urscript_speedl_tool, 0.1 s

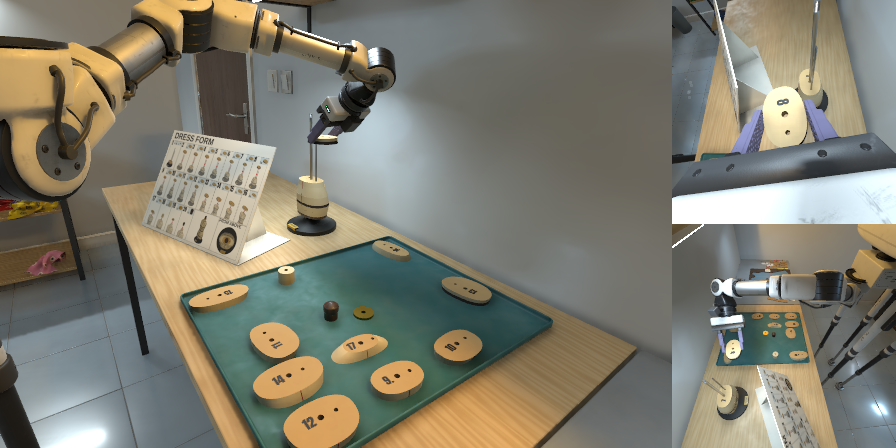R -29 152 944, -51 67 54, 73 0 69, 56. Base. Camera 447, 1 37 93, 100 -2 0

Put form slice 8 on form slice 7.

speedl(in_tool([0.264, 0.099, 0.006, -0.17, 0.07, 0.16]), a=5)
rq_move(136)
set_base([0.000, 0.000, 0.00])
